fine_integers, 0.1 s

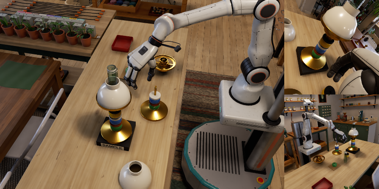R 613 194 201, 1 0 -100, 72 69 1, 68, tips 21 22 177, 34 111 178, 9 111 178, -14 57 94, -31 56 84. Base. Camera 459 1119 1052, 11 -70 -71, -98 -18 2
61255,19351,20106,12238,28837,39,6799,2145,2162,17670,3385,11085,17809,917,11095,17797,-1389,5700,9358,-3070,5607,8391,0,0,0

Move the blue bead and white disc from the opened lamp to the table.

56690,19407,22357,11794,29196,-93,6829,2159,2135,17671,3379,11041,17806,909,11054,17789,-1393,5695,9362,-2966,5502,8449,3,4,1
